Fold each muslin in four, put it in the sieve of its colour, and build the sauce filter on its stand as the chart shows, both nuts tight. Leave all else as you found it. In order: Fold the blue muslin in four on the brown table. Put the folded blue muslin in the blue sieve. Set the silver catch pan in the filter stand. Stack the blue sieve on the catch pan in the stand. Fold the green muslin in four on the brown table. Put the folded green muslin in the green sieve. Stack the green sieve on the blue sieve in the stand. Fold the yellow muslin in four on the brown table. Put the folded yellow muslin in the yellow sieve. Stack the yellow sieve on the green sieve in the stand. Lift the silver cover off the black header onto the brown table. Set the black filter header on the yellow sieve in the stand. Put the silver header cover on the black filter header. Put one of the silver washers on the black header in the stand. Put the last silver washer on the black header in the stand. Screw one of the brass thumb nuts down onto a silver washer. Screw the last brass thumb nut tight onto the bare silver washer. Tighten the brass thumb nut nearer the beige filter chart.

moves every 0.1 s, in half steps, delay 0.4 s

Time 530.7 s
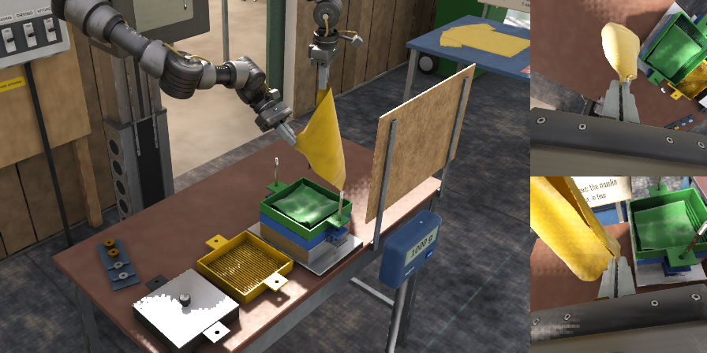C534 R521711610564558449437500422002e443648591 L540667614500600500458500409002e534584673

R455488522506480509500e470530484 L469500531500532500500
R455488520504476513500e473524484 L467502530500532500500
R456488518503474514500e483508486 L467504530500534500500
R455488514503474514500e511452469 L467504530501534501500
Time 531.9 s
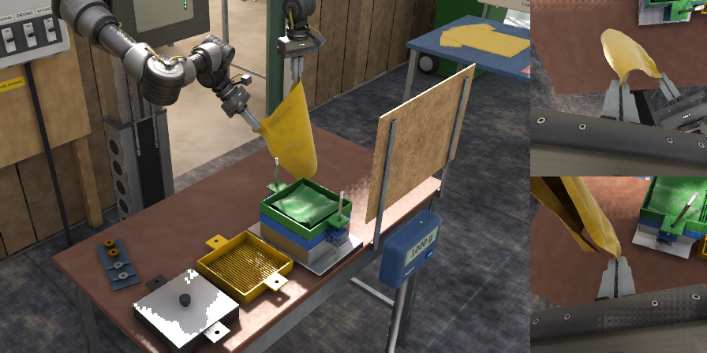C534 R493704620562576484479497402002e433645574 L521670633500600500411500455002e539578687

R451486496504474516500e470454459 L470516527501534501500
R453486496503474517500e470468465 L469516525500534500500
R455486497500472517500 L469514525500534500500
R456486496497472517500 L469516525500534500500
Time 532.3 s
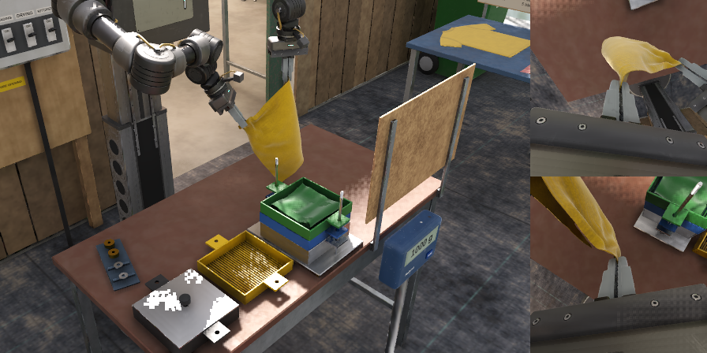C534 R483702620556583496497497400002e430633565 L515672638500600500403500478002e540578688

R456486496496472516500 L472516525500534500500e497500494
R458486494493472516500 L472516525500534500500
R458486494493472516500e497452492 L473516524500534500500
R459486493493470516500e500440494 L469518523500534500500
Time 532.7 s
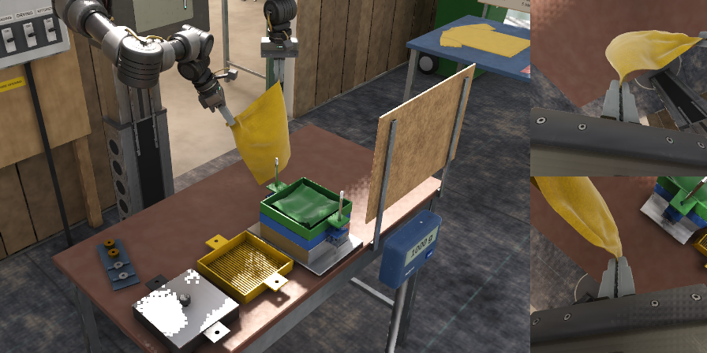C534 R473699619546589506516499401002e425626558 L509676643500600500400500501002e541579688

R459484493493470516500 L472520523500534500500
R460484491491472517500 L472520523500534500500
R460482491491472517500 L473520521500536500500
R462486490493472516500 L470522521500536500500
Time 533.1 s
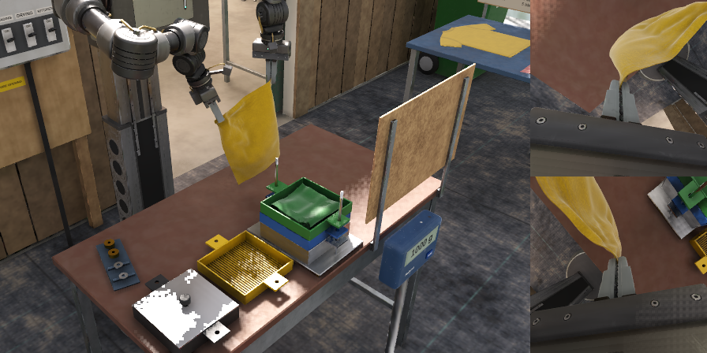C534 R465696618535593510534497406002e422620555 L503679648500600500403500524002e540580687

R462486490493472516500e500452500 L472522520500534500500
R463484489493472516500e506442509 L472522520500534500500
R466484489493472516500e506448509 L474522520500532500500
R472488491494476514500 L479522518500526500500
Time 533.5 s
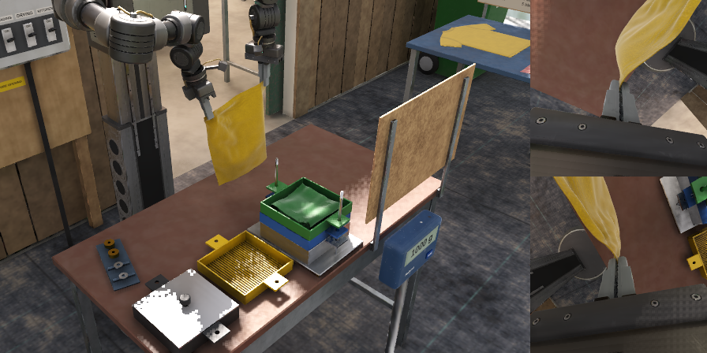C534 R457693616522597510553497415002e422611554 L498683652500600500411500546002e540583685

R480490494496482510500 L486514511500520500500
hold
R496498499 L497502503
hold
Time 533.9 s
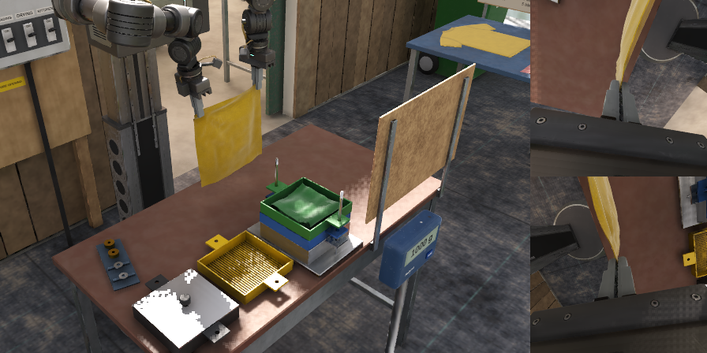C534 R450690614510599509568499427002e423602555 L492688656500600500424500565002e539587680

hold
hold
hold
hold
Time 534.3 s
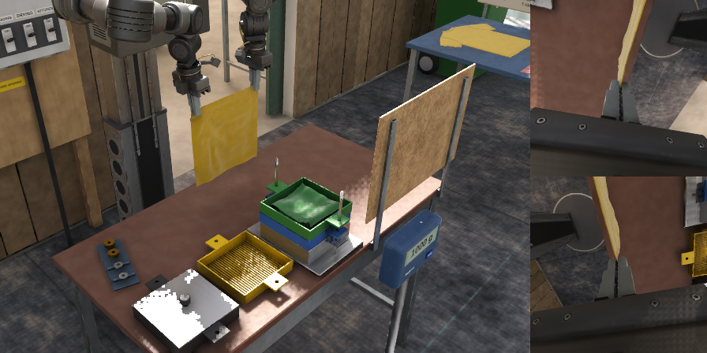C534 R448689614507599508572501430002e423599555 L491689657500600499428500570002e539589679

hold
hold
hold
hold
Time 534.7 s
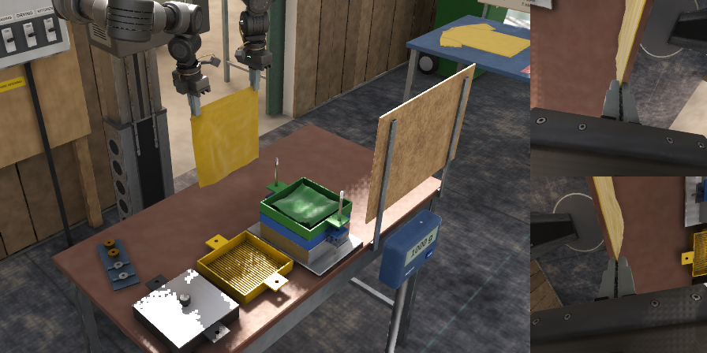C534 R448689614507599508572501430002e423599555 L491689657500600499428500570002e539589679

hold
L500500500
hold
hold
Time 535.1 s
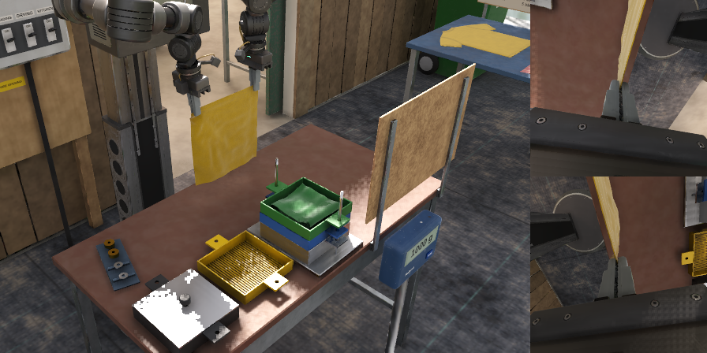C534 R448689614507599508572501430002e423599555 L491689657500600500428500570002e539589679

hold
hold
hold
hold
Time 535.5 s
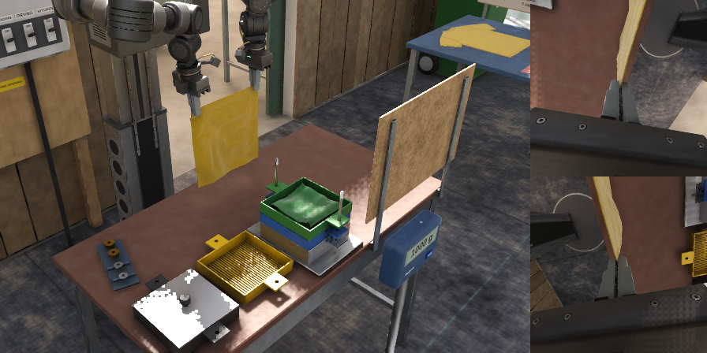C534 R448689614507599508572501430002e423599555 L491689657500600500428500570002e539589679

hold
hold
hold
hold
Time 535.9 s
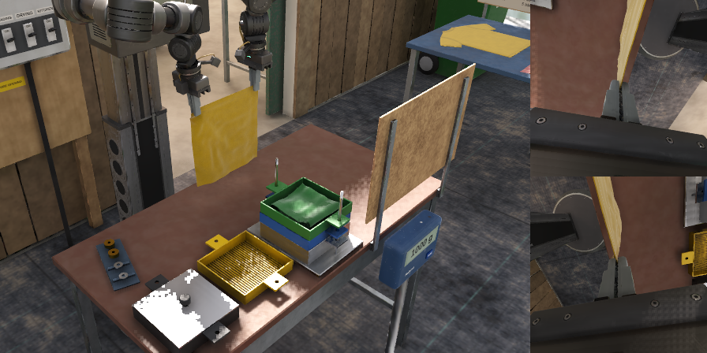C534 R448689614507599508572501430002e423599555 L491689657500600500428500570002e539589679

hold
hold
hold
hold
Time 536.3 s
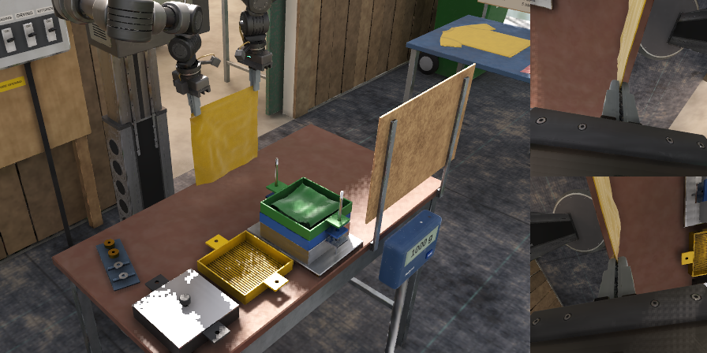C534 R448689614507599508572501430002e423599555 L491689657500600500428500570002e539589679

hold
R499500501 L499500501
R493502507504500501500 L493500507504500504500
R484502516510500504500 L484502516508500509500
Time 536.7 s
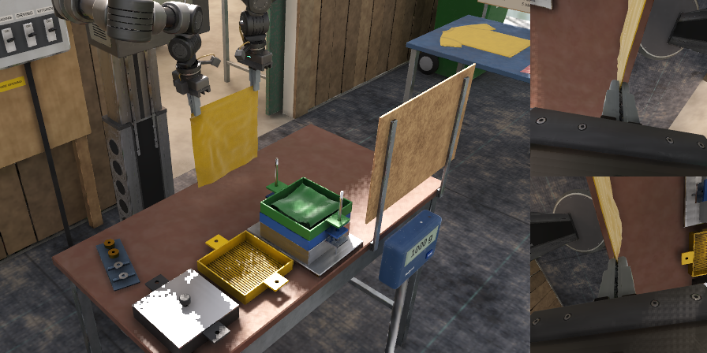C534 R448689614507599508572501430002e423599555 L491689657500600500428500570002e539589679

R476506527517500506500 L474506525513500513500
R469508534523500509500 L467510532517502514500
R466512537525502509500 L466512534518502518500
R467514535528502509500 L467514532518500518500
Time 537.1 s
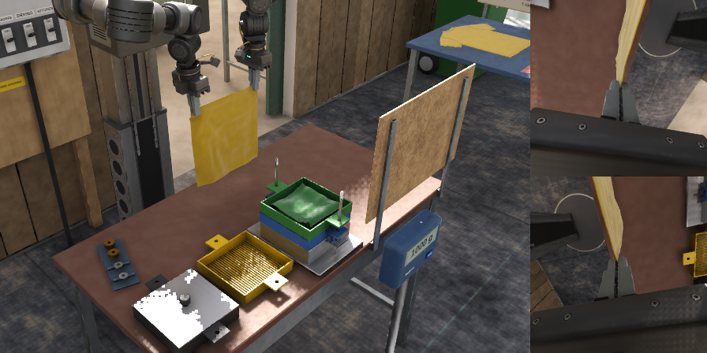C534 R448689614506599510572502430002e423599555 L490689658498600501428498570002e539589679

R467518535527502507500 L467518532517500517500e503528500
R469522531524504504500 L467522532514500514500e499528493
R467526530523504503500 L469526531513500513500
R470530527523504503500 L470528527513500513500
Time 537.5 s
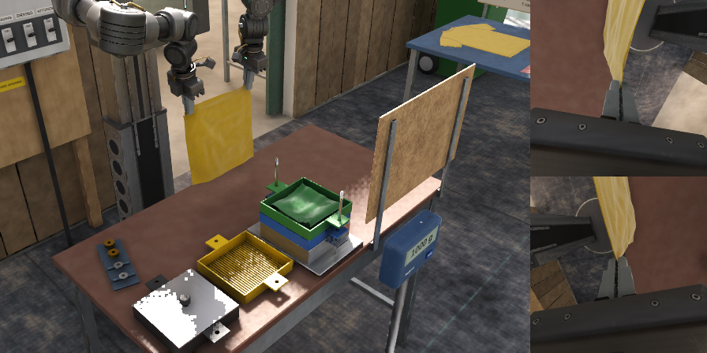C534 R442691621502597524571516431002e418605551 L484691664488599512430483569002e540593679

R477534520520504503500 L479534521511500511500
R487538513516504501500 L486538514508500509500
R494542506507502499500 L496542507503500503500
R497546503500500497500 L500546503499500499500
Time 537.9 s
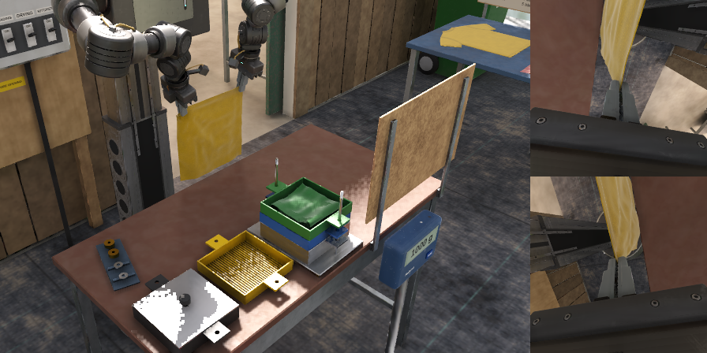C534 R436696627499592540569530433002e410615547 L478696670479595521432470567002e541599679

R504538496493500493500 L507538496493500493500
R511530489490500490500e503510503 L511530489490500490500
R524520476489500489500 L524520476487500487500
R534518466487500487500 L534518466487500487500
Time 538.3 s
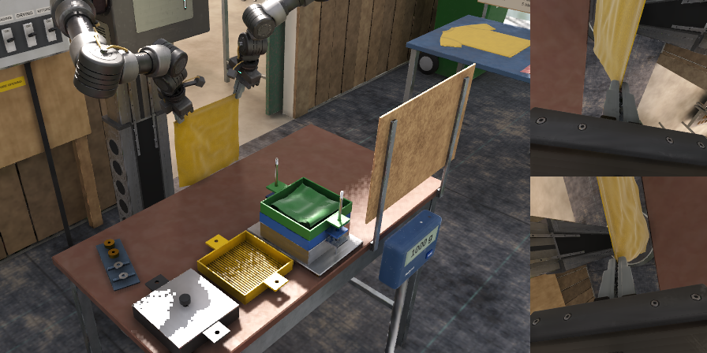C534 R433703629500588548567535435002e403626545 L475703673474593526433464565002e541608678

R538518462487500487500 L538518465487500487500
R535520465489500489500 L537520466489500489500
R531520469492500491500 L533522470490500490500
R530522470492500491500 L530522470493500493500e497506497
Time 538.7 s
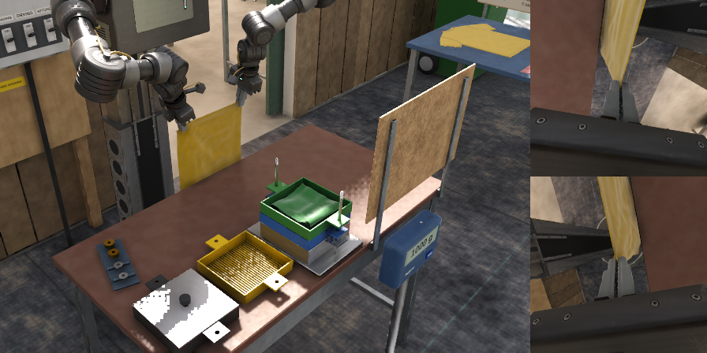C534 R436709626506591542569527433002e403630546 L478709669481596519431473567002e541612677

R528524472493500493500 L528524472493500493500e496508496
R528526472493500493500 L530524470493500493500e499508499
R528524472493500493500 L528524472492500491500
R528526472492500491500 L530526473493500493500
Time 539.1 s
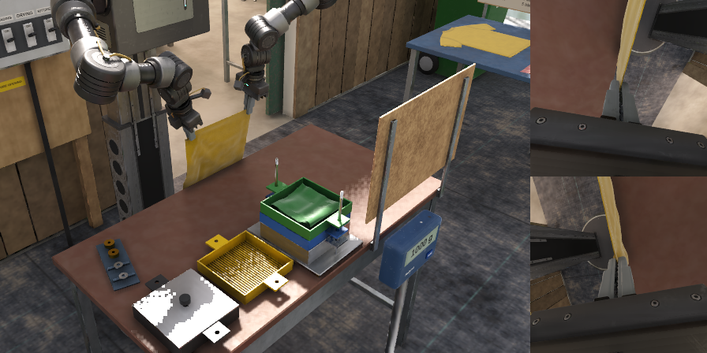C534 R443713620512593536571517432002e403630546 L485713663488598512430483569002e541613678

R527526473493502493500 L528528475493500493500
R526528475494502494500 L527528476494500494500
R527528473494500494500 L526528475494500494500
R527528473494500494500 L526528475496500493500
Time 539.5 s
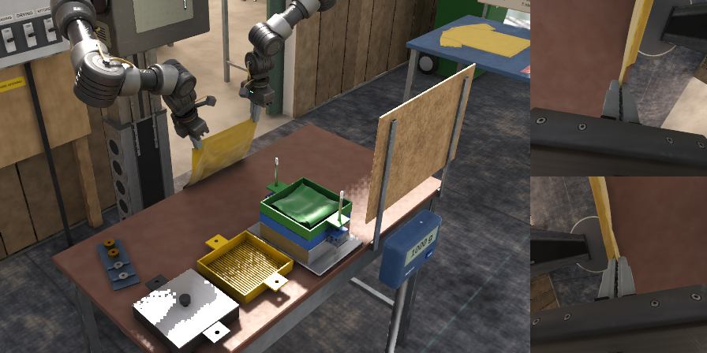C534 R449718614516594531572510431002e402633546 L491718657492599508429489569002e541615677

R526528475494500494500 L526528475496500493500
R524530473494500494500 L526528475494500494500
R526528475e503512506 L527528473
R526526475497500497500e506508506 L527528476496500496500
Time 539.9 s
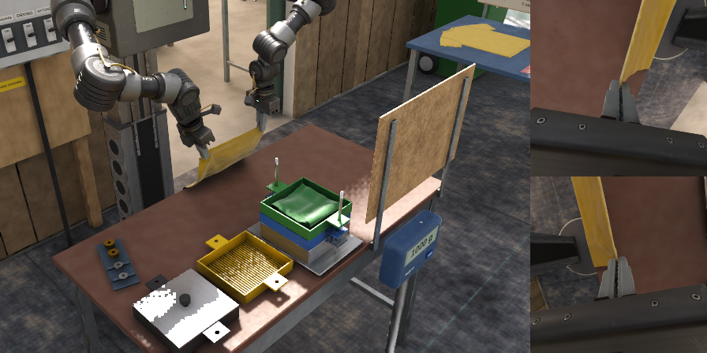C534 R454724609520594528572505431002e402636547 L497724652496600504429494570002e540619678

R527526476e508506506 L527528476
R526526475 L528526475
R526526475 L527524473
R526526475 L526524475
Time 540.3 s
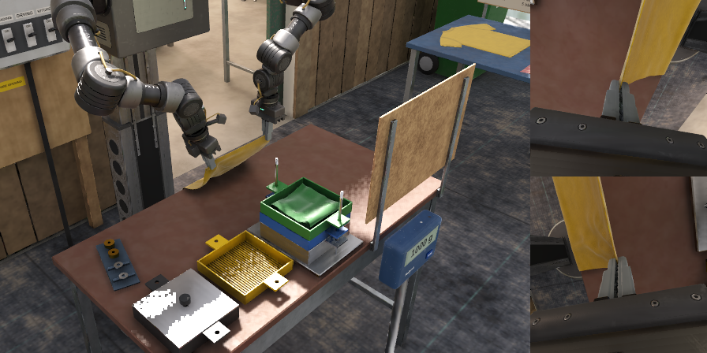C534 R459730604523594525572501431002e402639548 L502730647499600501428498570002e540622677

R527526473499500499500 L526526475
R527524473 L526526475e496528504
R526526475 L526528475
R524528476 L526530477
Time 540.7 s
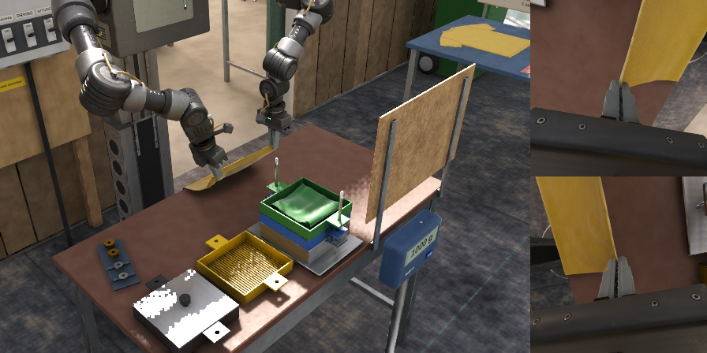C534 R465735599523594525572500430002e404640549 L507735642500600501428500570002e539625676

R521532479 L523532477
R518534479 L520532480
R513530484 L514528486
R510522490 L510522490
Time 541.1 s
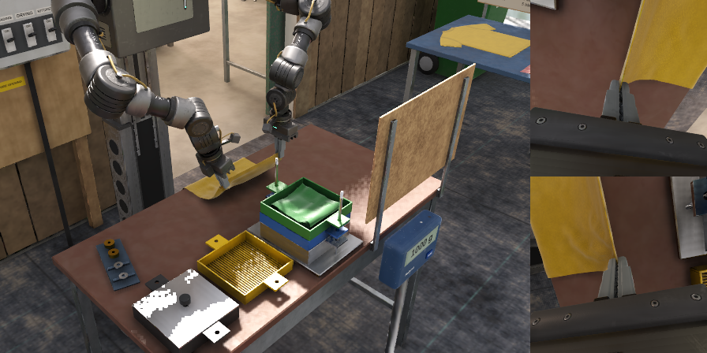C534 R470740594524594524572500431002e406643551 L512740637500600501428500570002e537630676

R506512494 L504512496
hold
hold
hold
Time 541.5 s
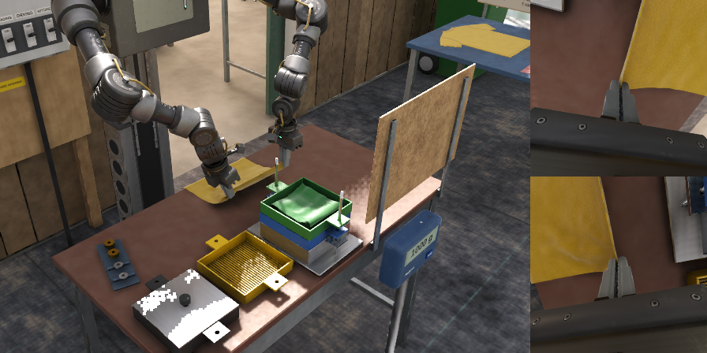C534 R473746590524594524572500431002e409646554 L516746633500600501429500570002e535635674

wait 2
R500498500
Re500500494 L500498500e504500501
Re499504490 Le508504503
Re496508487 Le510506504
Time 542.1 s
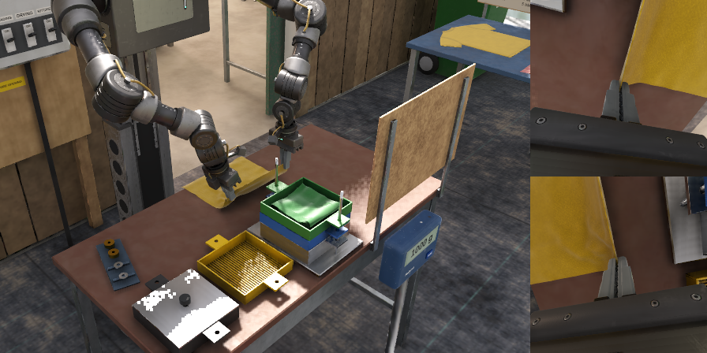C534 R474747590524594524572500430002e409647555 L516747633500600500428500570002e534636674

Re496510487 Le510506504
Re496512487 L500498500e510508504
R500498500e496514487 Le511510506
Re496514487 Le511510506
Re496514487 Le510510504
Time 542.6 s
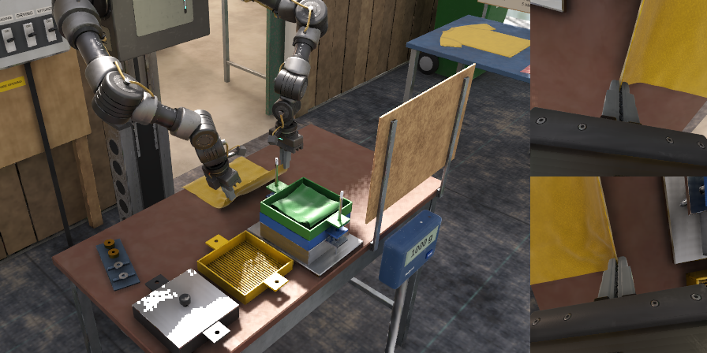C534 R474747590524594524572499430002e409648554 L516747633500600500428500570002e535637674

Re496516487 Le510512504
Re496516487 Le508512506
Re497516489 L500500500e507512504
Re497512492 Le507510504
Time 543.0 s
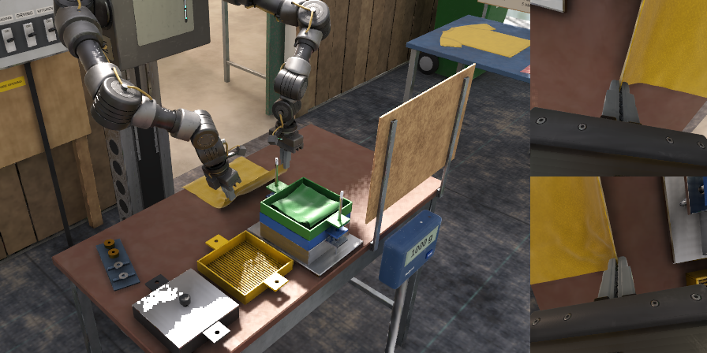C534 R474747590524594524572499430002e408651551 L516747633500600500428500570002e537639675

R499500501e497510494 Le504508504
Re499508496 L500500500e503506503
R500502500 L500502500
R500502500
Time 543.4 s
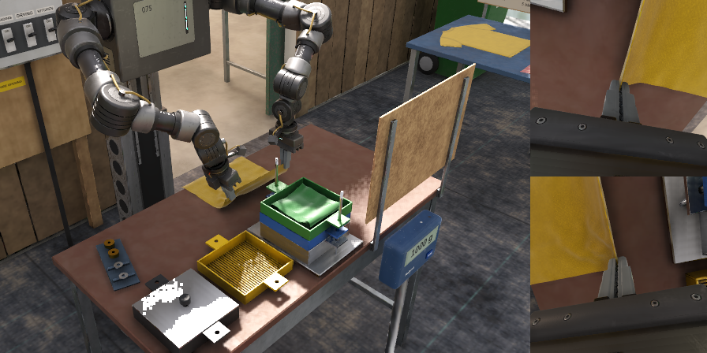C534 R474747590524594524572499430002e408654549 L516747633500600500428500570002e539641676

hold
hold
hold
hold
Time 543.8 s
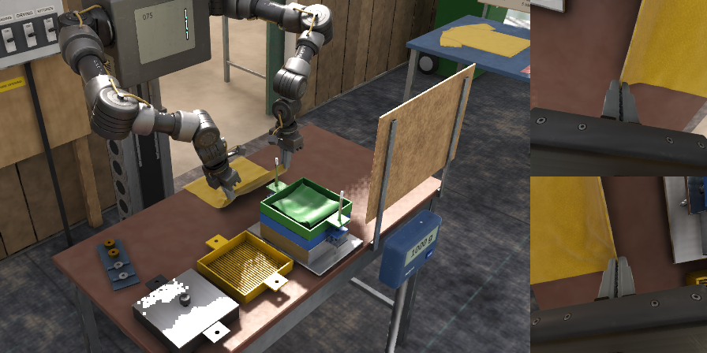C534 R474747590524594524572500430002e407656548 L516747633500600500429500570002e540643676

R494494503 L496494504
R490486507 L491486508
R484476513 L487476516
R479470518 L482472521
R476470521 L477472525499500501500
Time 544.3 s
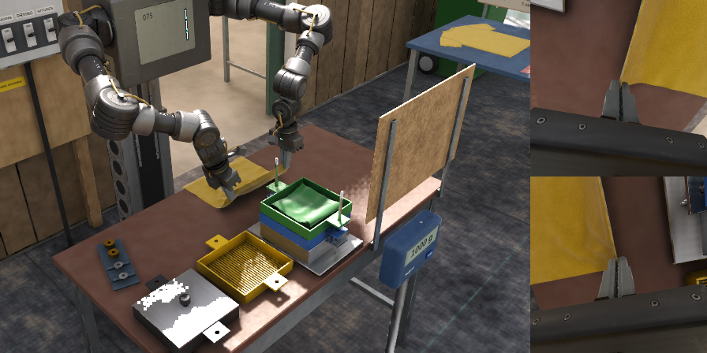C534 R474747590524594524572500430002e407656548 L516747633500600501428500570002e540643676

R474474523500500500500 L474476525
R476478524 L476480527499500499500
R474482525 L474482525
R470482527499500499500 L473482527499500499500
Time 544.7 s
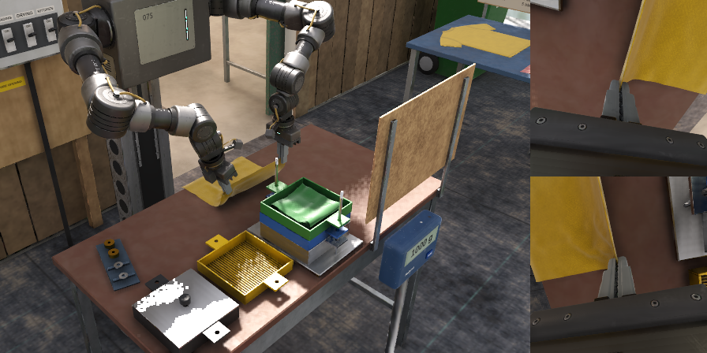C534 R471743593524594524572499430002e406654547 L513743636500600500429500570002e541640678

R469484528497500497500 L472484528499500499500
R469486528e494490494 L470486530499500499500
R469490528497500497500 L470490530497500497500e499490496
R469494528 L470494530
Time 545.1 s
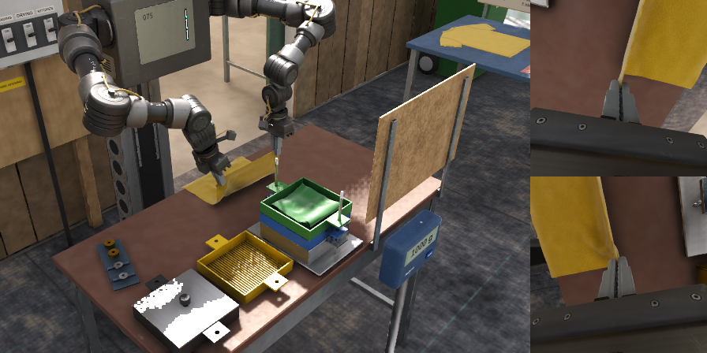C534 R466738597524594524572499430002e404652545 L508739641501600499428501570002e542638680

R470500530497500497500 L470500530499500496500
R469506528496500499500 L469506531499500496500
R469508528494500500500 L470508530
R470512530494500500500 L472512531497500497500
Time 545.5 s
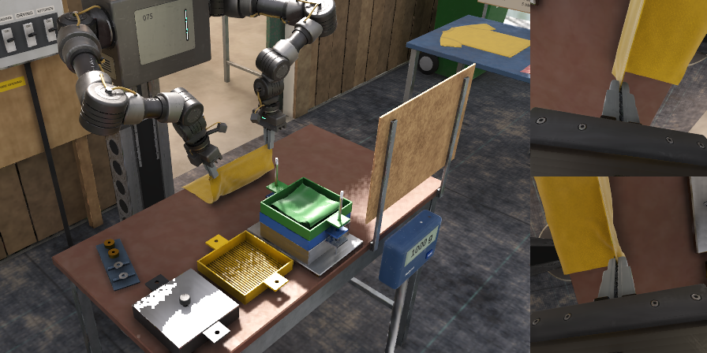C534 R460736603526594522571496430002e402651544 L502736647502600497429504570002e543636681

R472514531 L472514531497500497500
R472516528496500499500 L472518528497500497500
R473518524494500500500 L474518525497500497500
R474522523492500500500 L476522524496500496500
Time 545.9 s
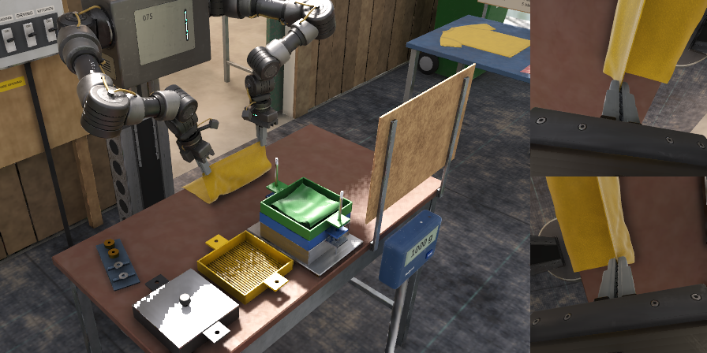C534 R454737609527594520571494430002e403652545 L496737652504600496428506570002e541638679

R477524523490500499500 L479524521494500494500
R477528520490502499500 L479530521494500494500
R480532517490502499500 L482532518496500493500
R482536515489500500500 L483536517496500493500
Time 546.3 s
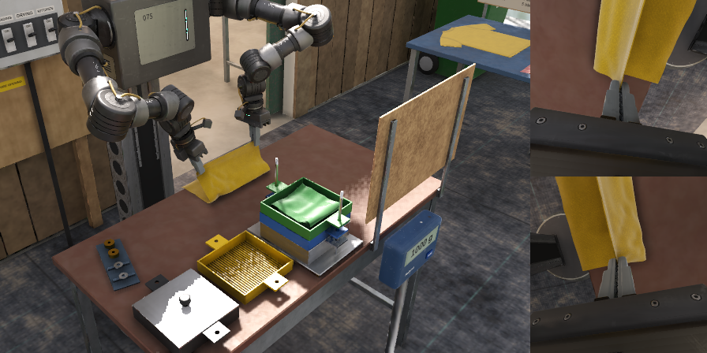C534 R448740614528595516571491430002e406656547 L491740658506600494429509569002e539642676

R484538513487500499500 L486538514493500493500
R486538511487502499500e534528531 L489538514493500493500
R490538510487502499500e531530534 L490538513494500494500
R490540507489502500500e525530534 L491540508494500494500
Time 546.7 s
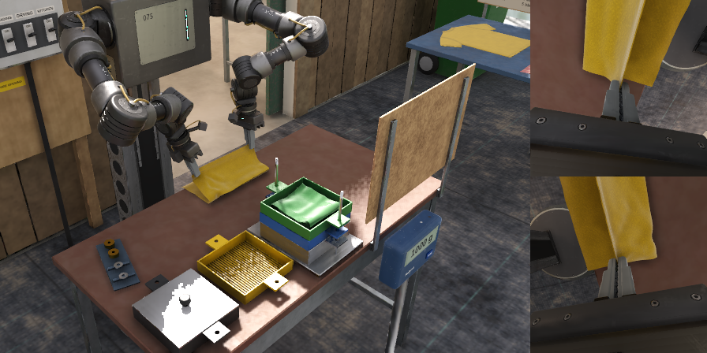C534 R444746618529595510571486431002e411662552 L487746662510599490429514569002e536650671

R491540506489502500500e523530531 L493540507494500494500
R493534504492502500500e518526527 L494534506494500494500e480532491
R496526501492500500500 L497524503e486520494
R497514500 L500514503e492512500
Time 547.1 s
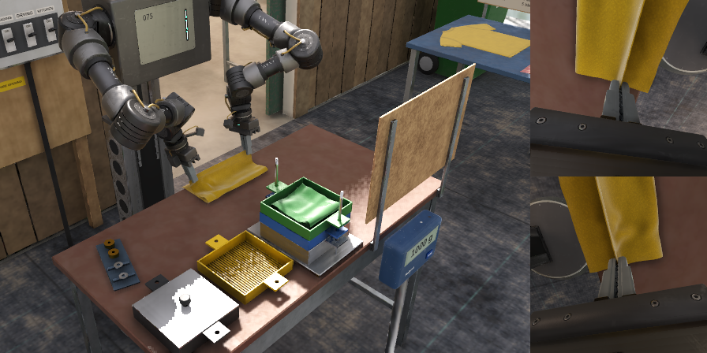C534 R442754620529596502570480432002e417668558 L484754664514598486430520568002e531659668

Le497506503
hold
hold
L500500500
